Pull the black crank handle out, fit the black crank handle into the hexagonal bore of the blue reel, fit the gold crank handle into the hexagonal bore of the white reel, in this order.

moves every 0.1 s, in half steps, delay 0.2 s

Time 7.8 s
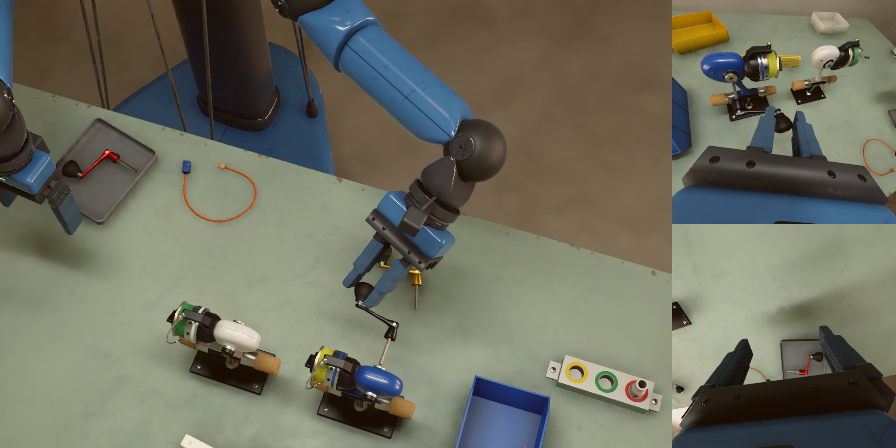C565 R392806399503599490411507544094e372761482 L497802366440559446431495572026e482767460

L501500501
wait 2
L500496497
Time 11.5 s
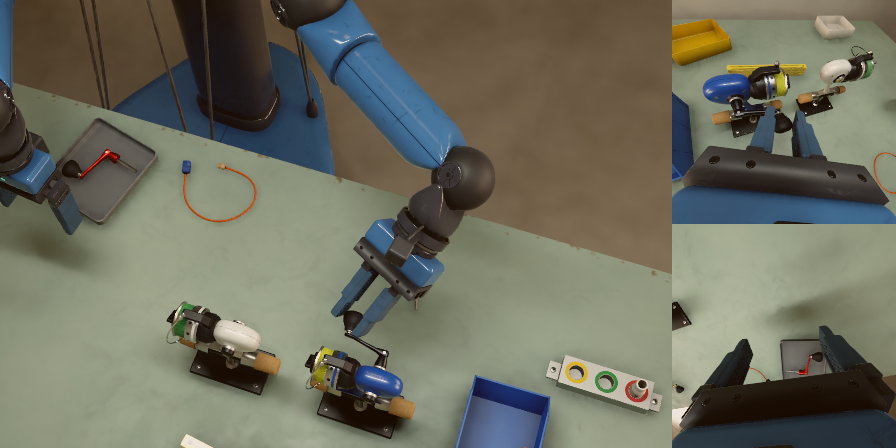C565 R392806399503599490411507544094e372761482 L494802357440559446431497572027e483765454

hold
L500500500500500500526
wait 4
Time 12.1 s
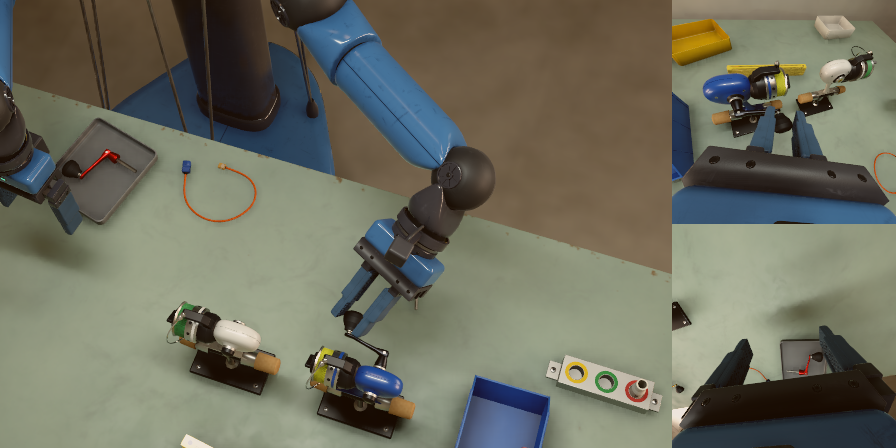C565 R392806399503599490411507544094e372761482 L494802357440559446431497572030e483765454

hold
hold
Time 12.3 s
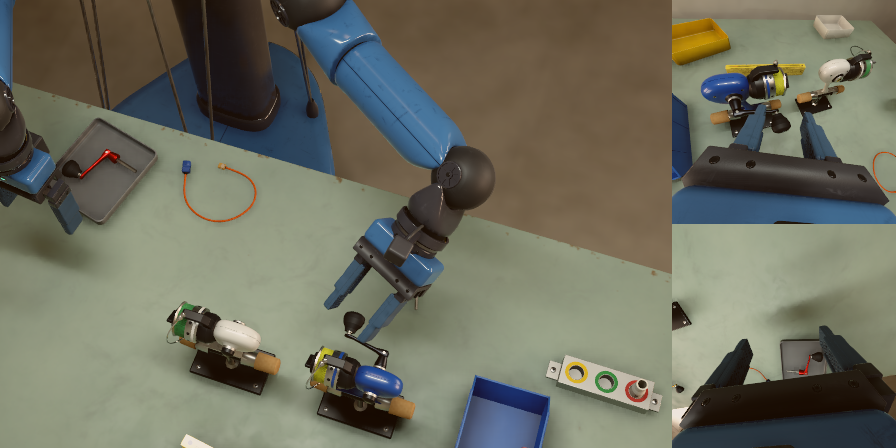C565 R392806399503599490411507544094e372761482 L493802357440559446431497572053e483765454

hold
L500500500
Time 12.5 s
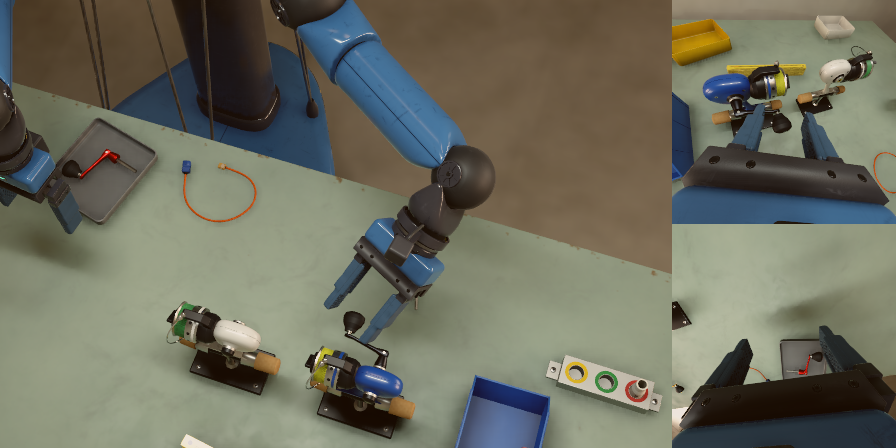C565 R392806399503599490411507544094e372761482 L494802357440559446431497572052e483765454

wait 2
L507496515
L513492535500498500500
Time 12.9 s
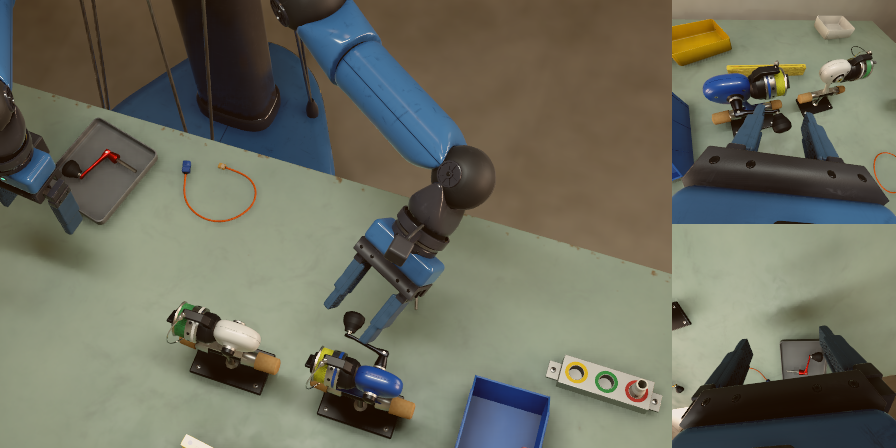C565 R392806399503599490411507544094e372761482 L494802357440559446431497572052e483765454

L521498556500496500500
L522512572500494497500
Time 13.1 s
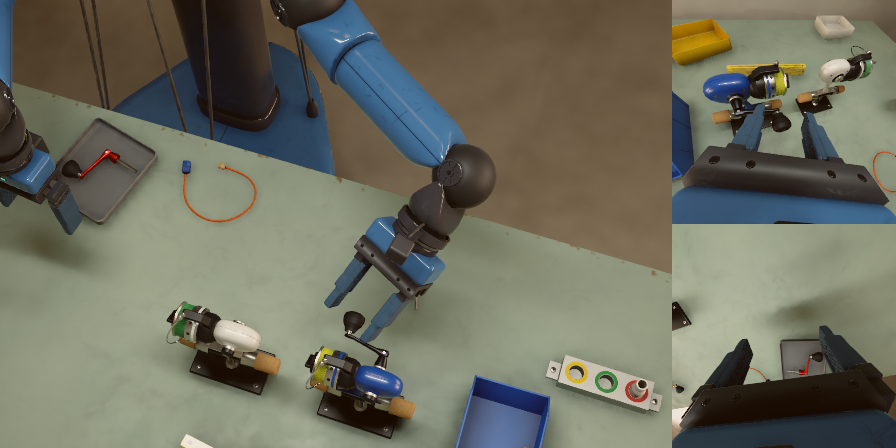C565 R392806399503599490411507544094e372761482 L494801358440559446431497572053e483765455

L522532577501488496500
L521550576504484496488
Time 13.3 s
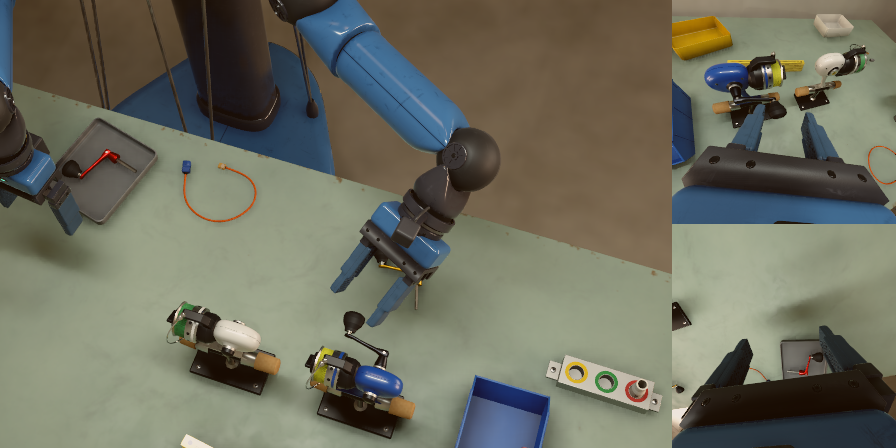C565 R392806399503599490411507544094e372761482 L497801364441559445430497571053e482767460

L521558576504484496500
L521558573503484494500
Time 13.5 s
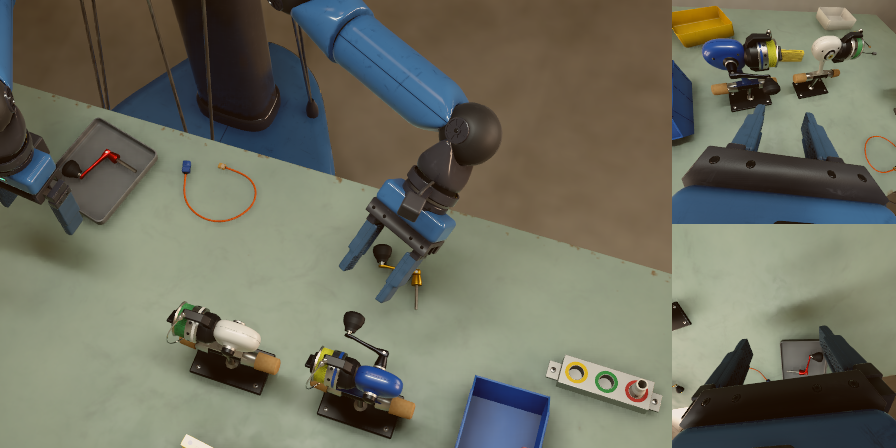C565 R392806399503599490411507544094e372761482 L499805373445560442426498568053e478769466

L518554568503486494500
L516546561504488496500
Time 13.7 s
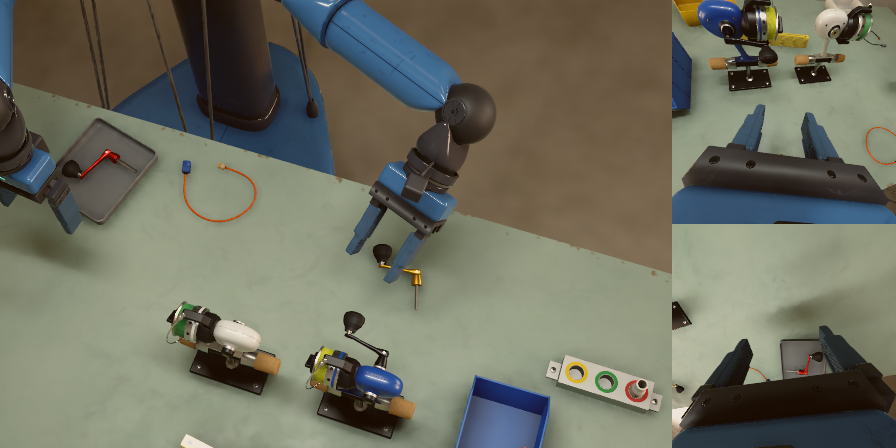C565 R392806399503599490411507544094e372761482 L502811381450562440422498563049e474771473

L513536546503490497500
L509526531503492497500
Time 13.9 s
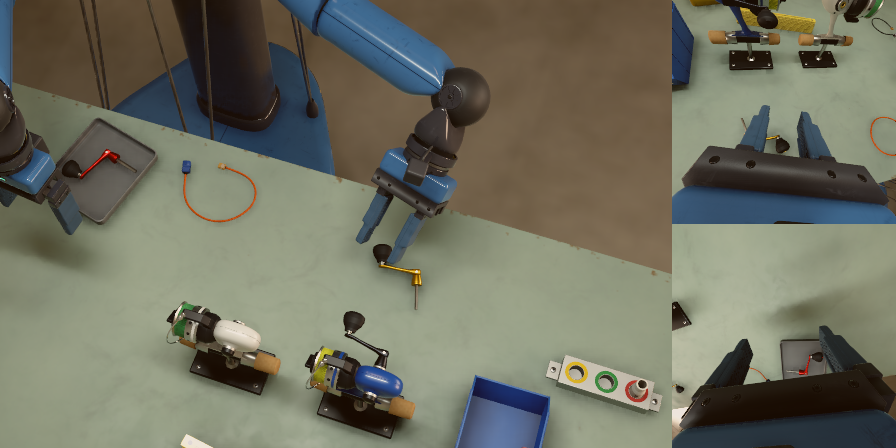C565 R392806399503599490411507544094e372761482 L504817389455564438419499558041e470772478

L506514517
L503504506
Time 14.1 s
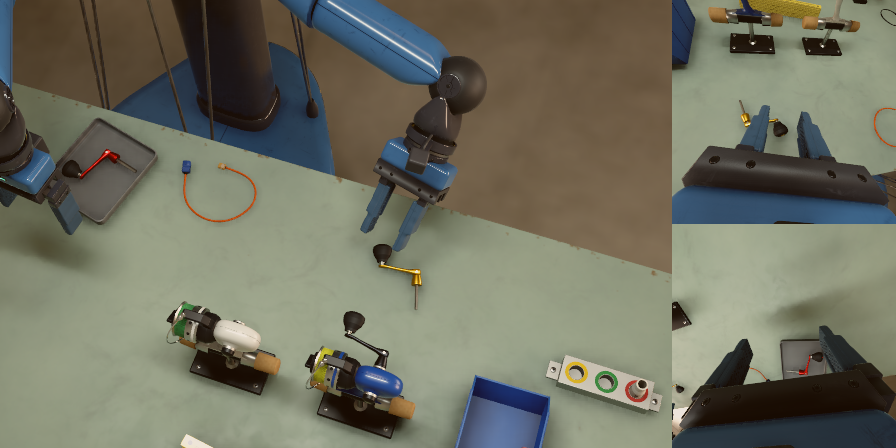C565 R392806399503599490411507544094e372761482 L505821395458565436416499555041e468772480

hold
hold
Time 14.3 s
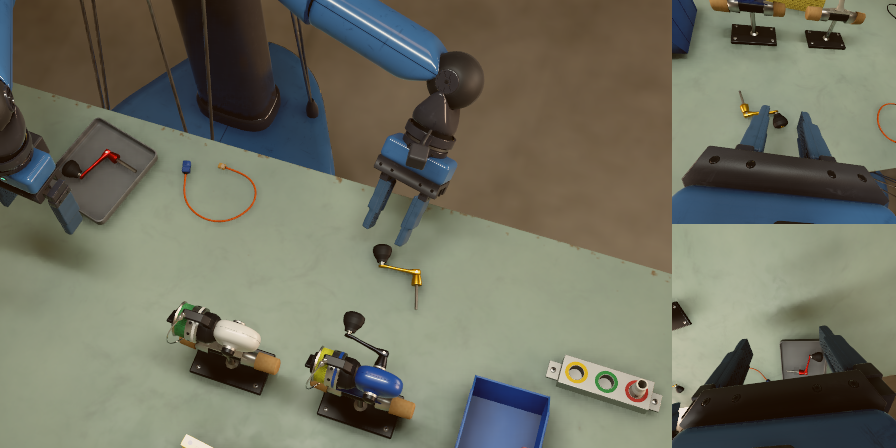C565 R392806399503599490411507544094e372761482 L506823397459566436415500553041e467772481

L496514496
L493530490
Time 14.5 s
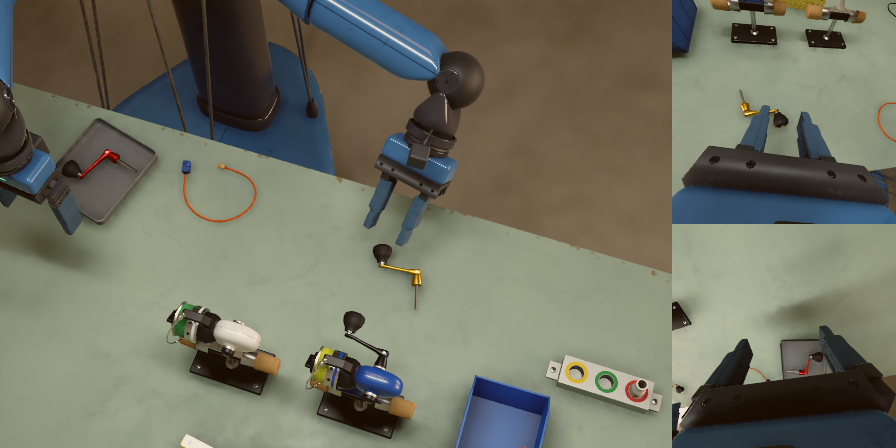C565 R392806399503599490411507544094e372761482 L506823397459566436415500553041e467772481

L493536487
L493534490
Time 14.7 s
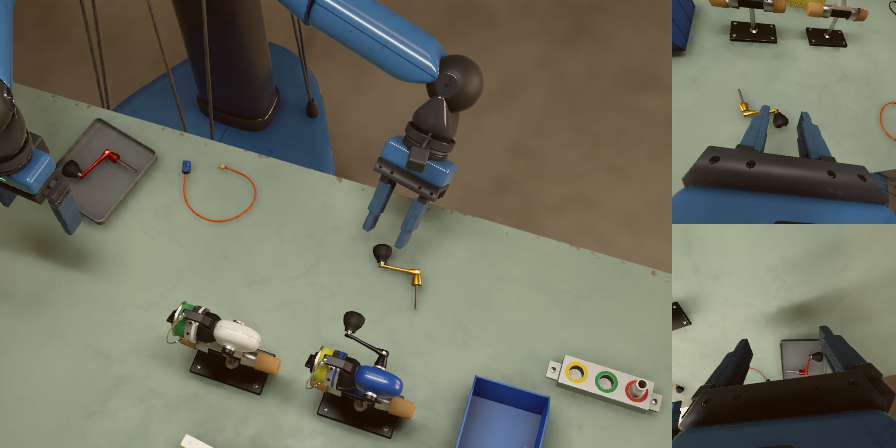C565 R392806399503599490411507544094e372761482 L506826396459566437415499553041e467772481

L494526494
L499516496499500499480
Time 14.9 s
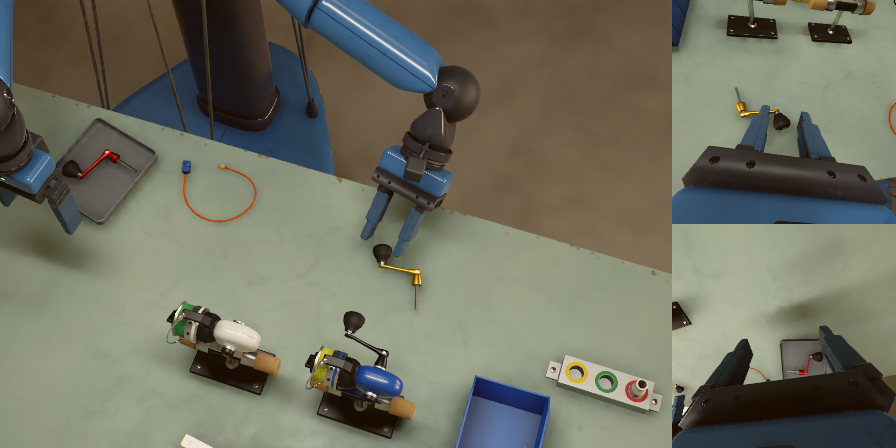C565 R392806399503599490411507544094e372761482 L505830395459566437416499554041e468772480

L500508497
L499504499
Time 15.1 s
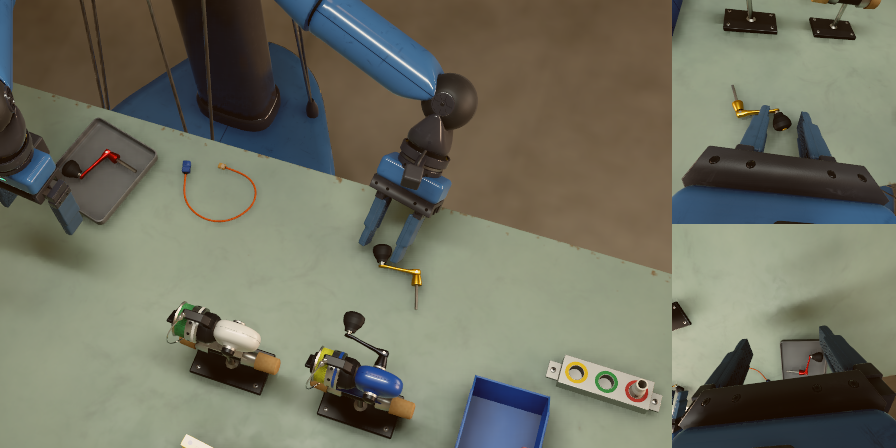C565 R392806399503599490411507544094e372761482 L504832394459566436416500554041e468772480

hold
hold
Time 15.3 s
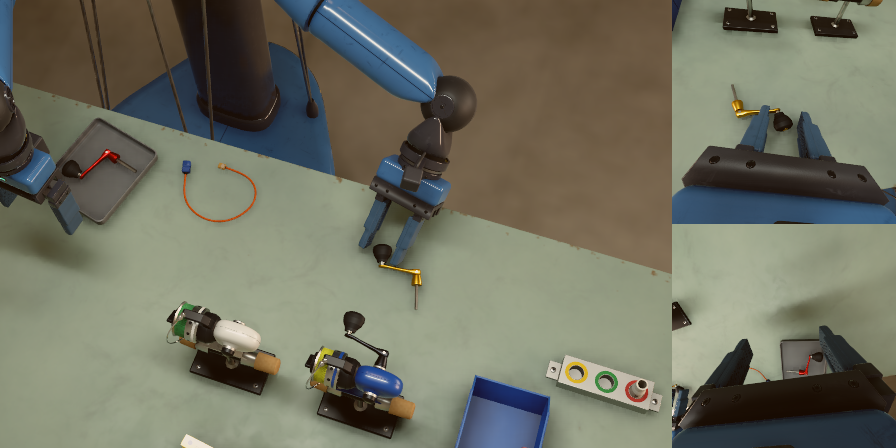C565 R392806399503599490411507544094e372761482 L504833394460565436416500554038e468772479

L500500500500500500490
L500500500500500500490
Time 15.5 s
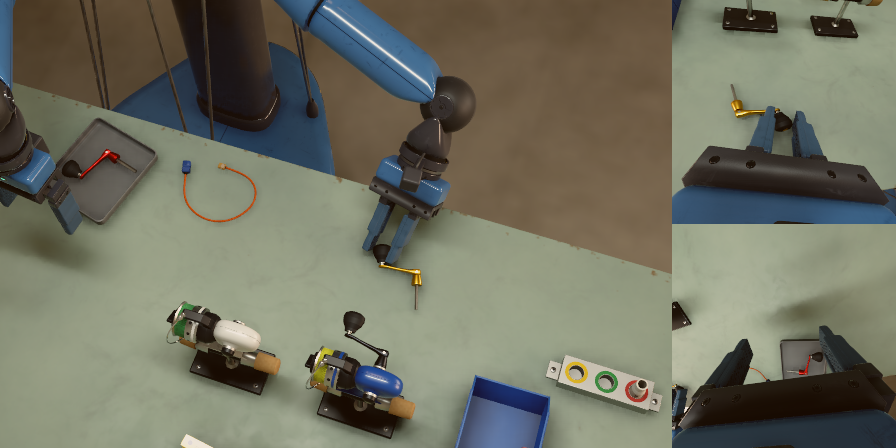C565 R392806399503599490411507544094e372761482 L504833394460565436416500554027e468772479

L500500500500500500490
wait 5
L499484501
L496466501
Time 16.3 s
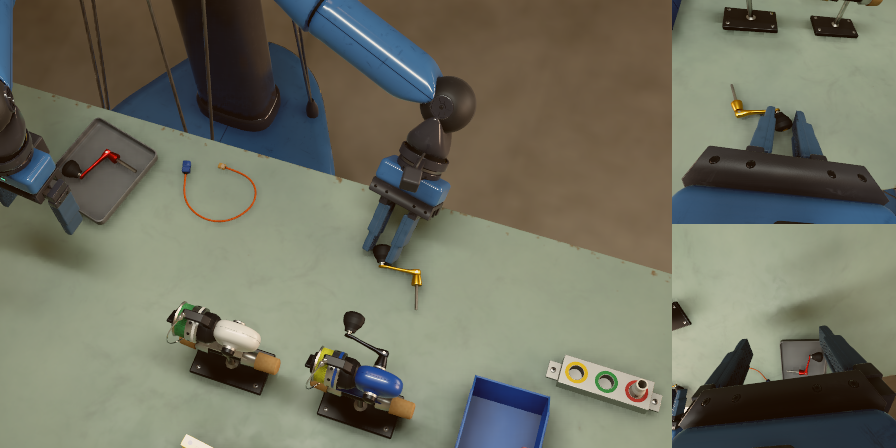C565 R392806399503599490411507544094e372761482 L504833394460565436416500554027e468772479

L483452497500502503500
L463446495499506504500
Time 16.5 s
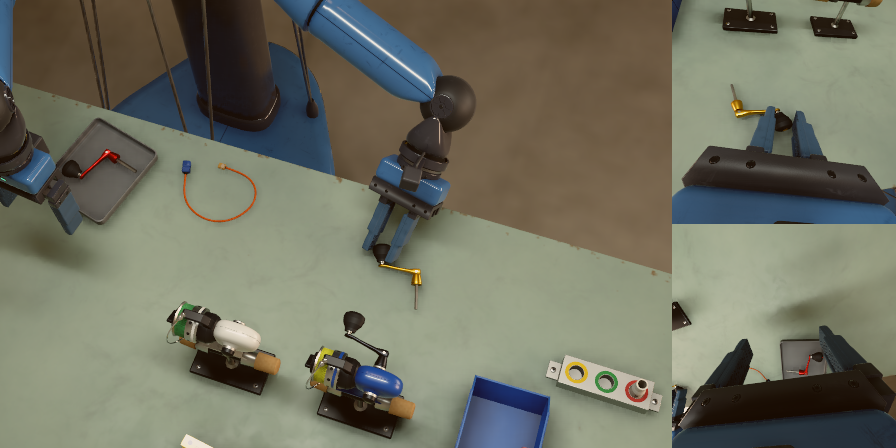C565 R392806399503599490411507544094e372761482 L504832394460565436416500554027e468772480

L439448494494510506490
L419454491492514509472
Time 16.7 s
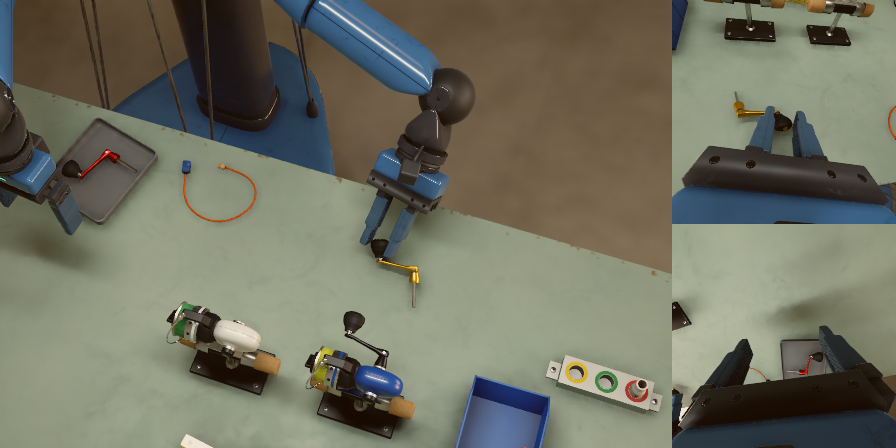C565 R392806399503599490411507544094e372761482 L503827393459565436416500554028e466772481

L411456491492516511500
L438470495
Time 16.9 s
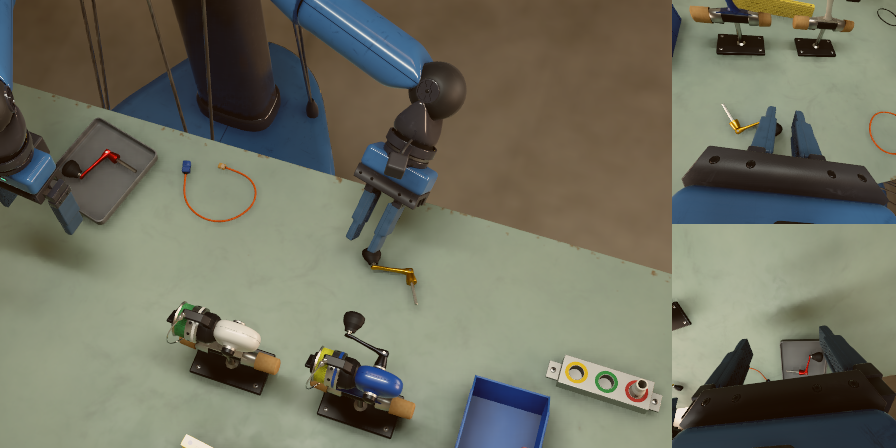C565 R392806399503599490411507544094e372761482 L496821393456564437418499557017e464772483

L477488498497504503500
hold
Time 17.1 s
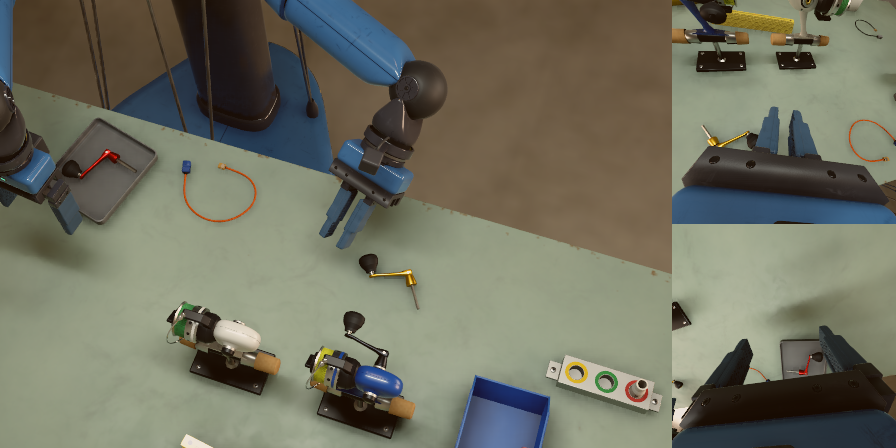C565 R392806399503599490411507544094e372761482 L486816392449560438421498562018e461772486

hold
L516508501503488497536
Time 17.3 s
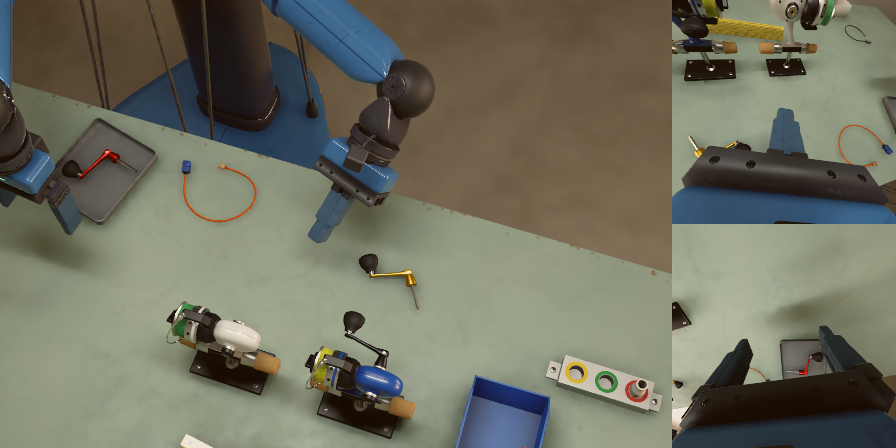C565 R392806399503599490411507544094e372761482 L483814392448559438422497563000e460772487

L531516502507476496500
L541520504510470493500
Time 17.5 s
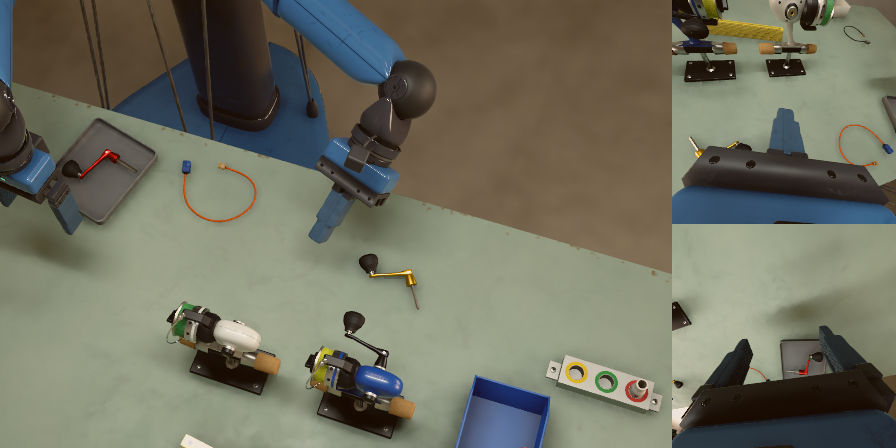C565 R392806399503599490411507544094e372761482 L483815391448559438423497563000e460772487

L550524504511464491500
L551524505510464493500
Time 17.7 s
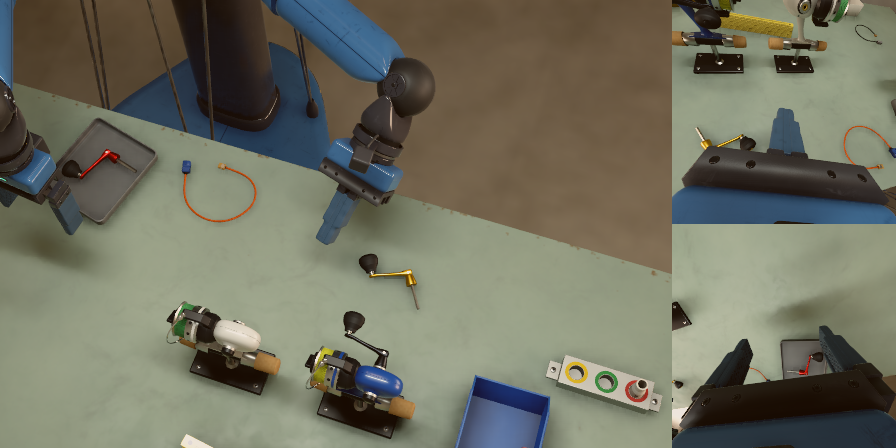C565 R392806399503599490411507544094e372761482 L487816392454561435417497556000e459772488

L545522505510468493500
L535516504507474493500
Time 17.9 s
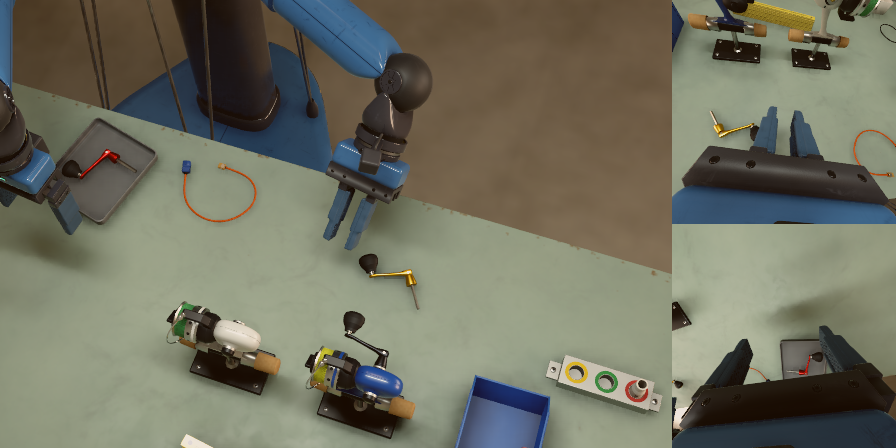C565 R392806399503599490411507544094e372761482 L492819392465565433410498544029e458772489

L523510502504480496500
L511506503
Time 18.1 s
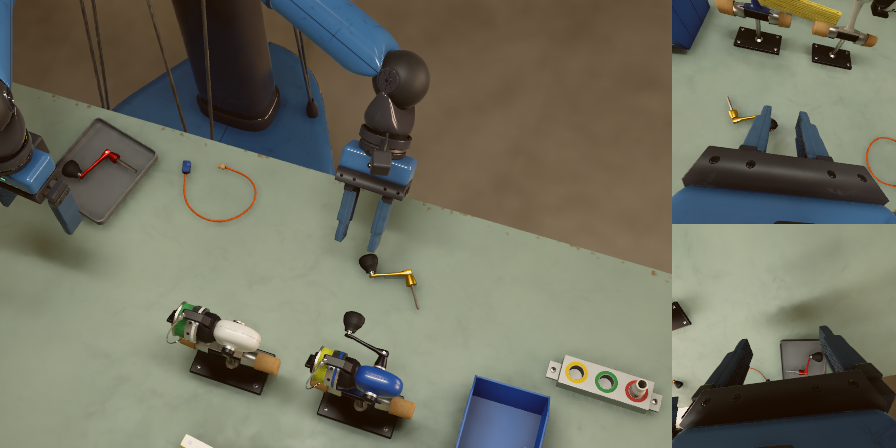C565 R392806399503599490411507544094e372761482 L497822392476569432405499532036e457772490

L504502501501498499500
hold
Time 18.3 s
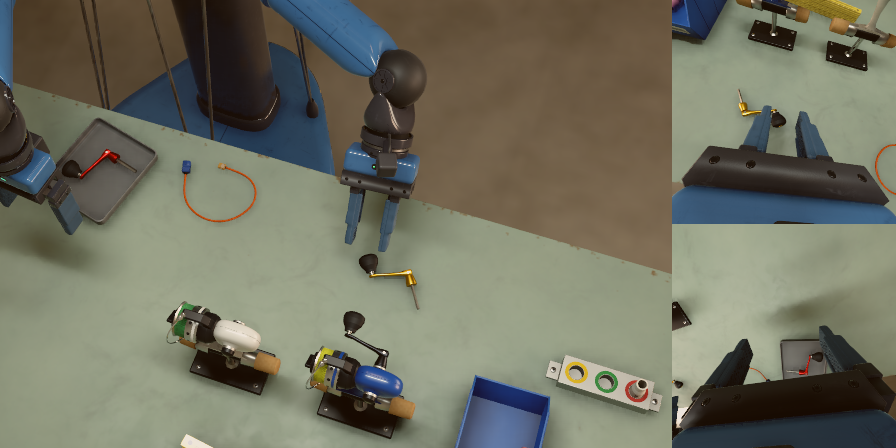C565 R392806399503599490411507544094e372761482 L500823393482570431403500525036e456772491

hold
L500516494
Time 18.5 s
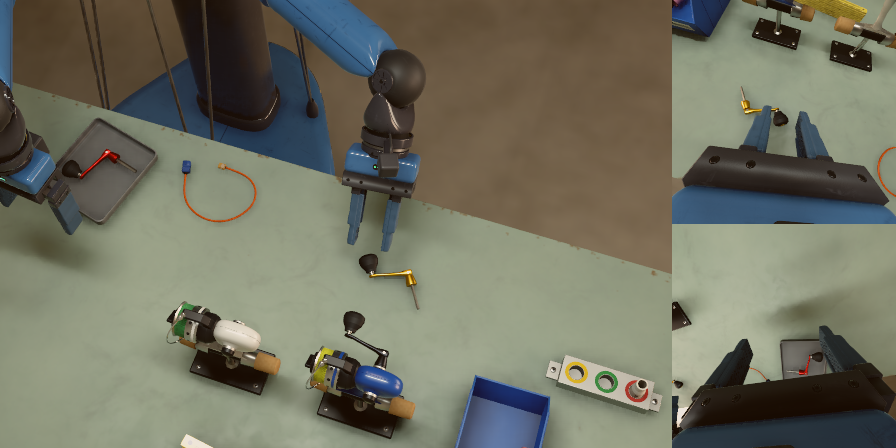C565 R392806399503599490411507544094e372761482 L501823393483571431403500524036e456772491

L500532489
L498536487
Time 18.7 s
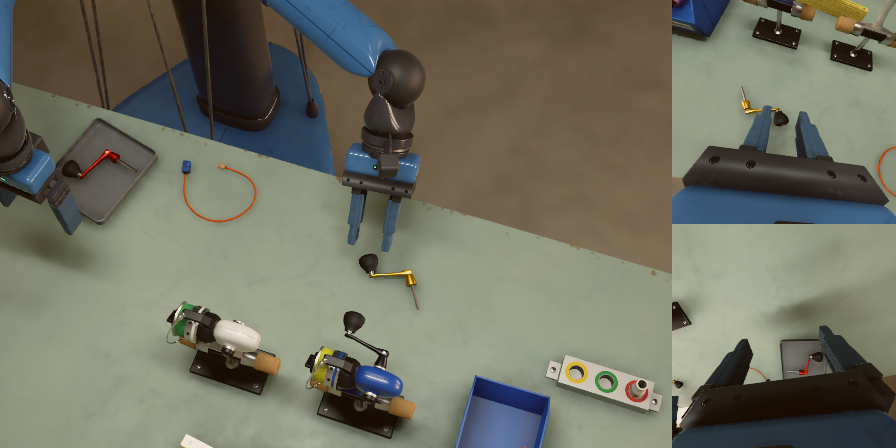C565 R392806399503599490411507544094e372761482 L501823393483571431403500524036e456772491

L497534489
L497526492
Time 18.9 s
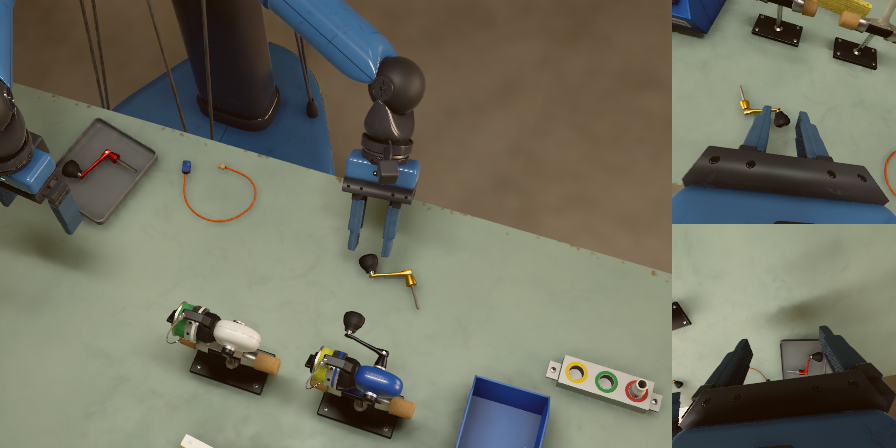C565 R392806399503599490411507544094e372761482 L501827391483571431403500524036e457772490

L499516496500500500484
L500508497
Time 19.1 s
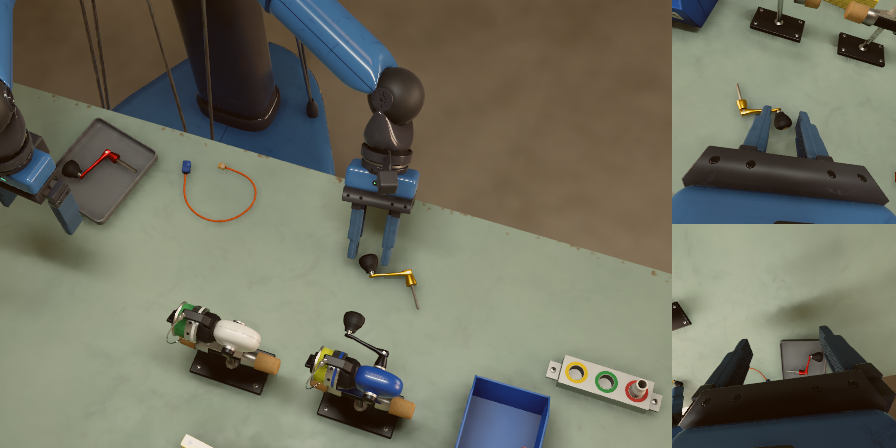C565 R392806399503599490411507544094e372761482 L500831390483571431403500524036e458772489

L499504499
hold
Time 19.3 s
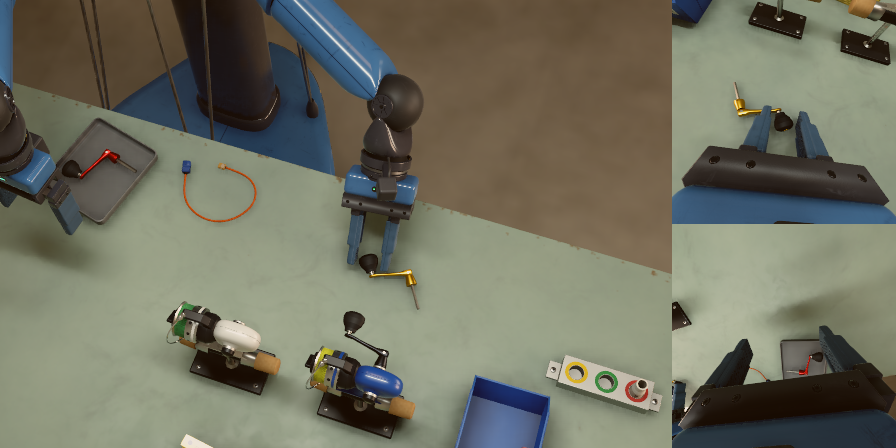C565 R392806399503599490411507544094e372761482 L500833389483571431403500524036e459772488

hold
L500502500500500500490
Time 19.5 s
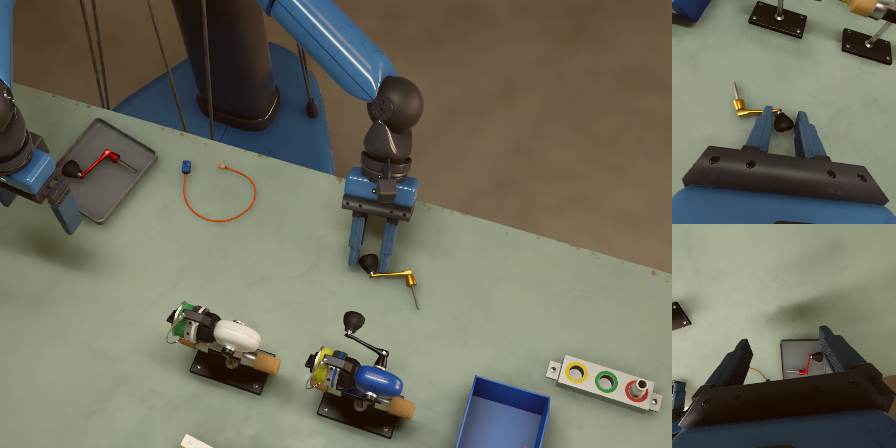C565 R392806399503599490411507544094e372761482 L500833389483571431403500524028e459772488

L500502500500500500490
L500502500500500500490
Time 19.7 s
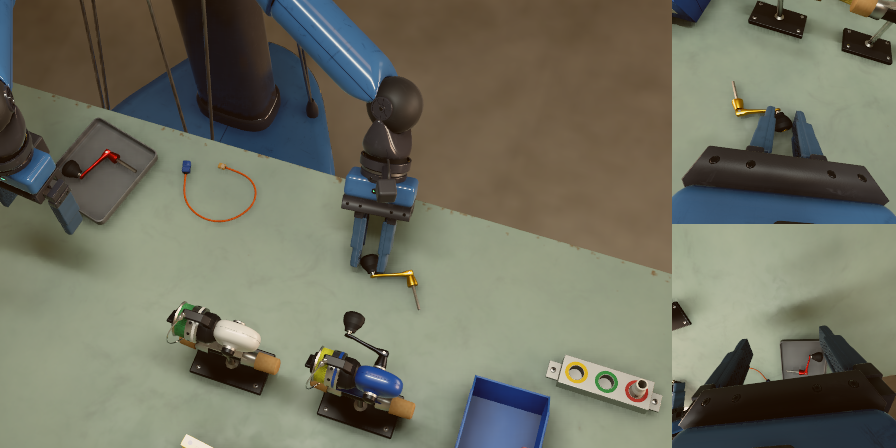C565 R392806399503599490411507544094e372761482 L500833389483571431403500524027e459772488

hold
hold
hold
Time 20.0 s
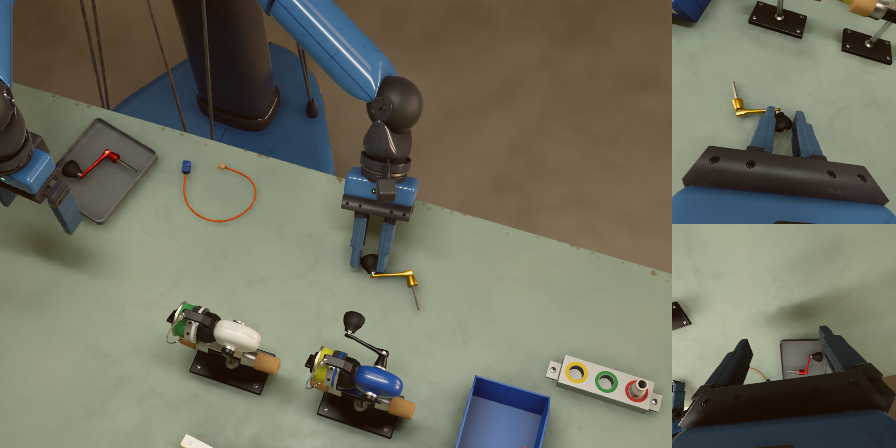C565 R392806399503599490411507544094e372761482 L500833389483570431403500524026e459772488

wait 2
L499484501
L497466500
L487454493499504501500
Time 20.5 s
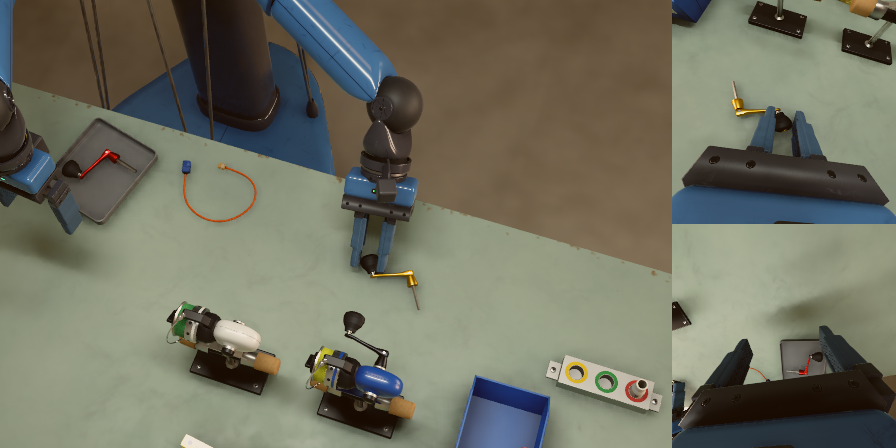C565 R392806399503599490411507544094e372761482 L500833389483571431403500524026e459772488

L473448488497510503500
L450448480496520504500
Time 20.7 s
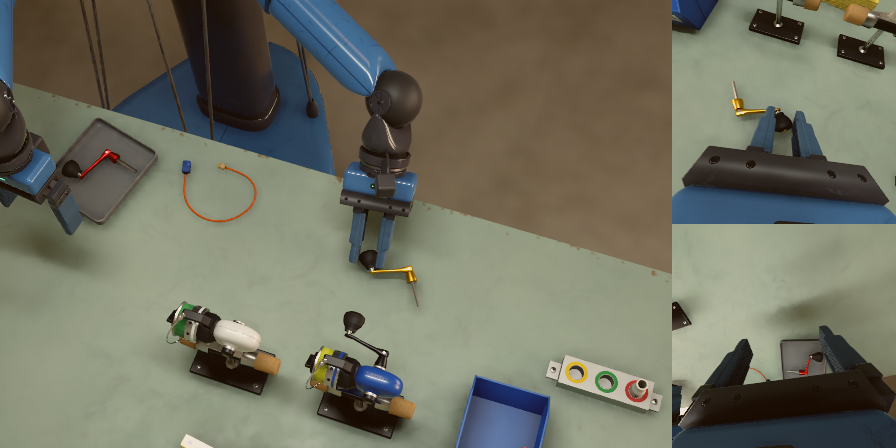C565 R392806399503599490411507544094e372761482 L499829389483571431403500524026e458772489

L430452474493528507500
L422454477492532509500
